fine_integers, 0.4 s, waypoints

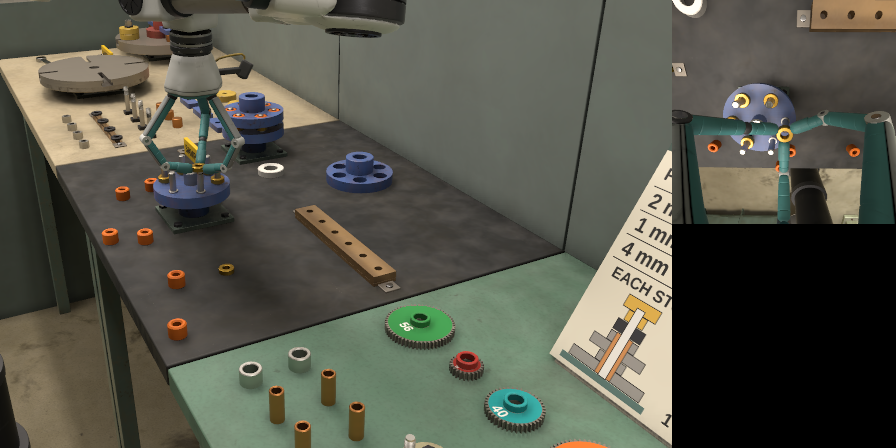R 408 -17 73, -1 1 -100, -72 -69 0, 18, tips 0 -15 166, 14 8 166, -13 8 167. Base. Camera -199 -910 524, 64 63 -44, 70 -71 1
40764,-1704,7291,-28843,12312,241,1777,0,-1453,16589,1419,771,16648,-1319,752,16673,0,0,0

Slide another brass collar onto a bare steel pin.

40737,-1690,5515,-28843,12314,232,291,0,-1233,16498,971,617,16469,-886,498,16492,9,5,-1
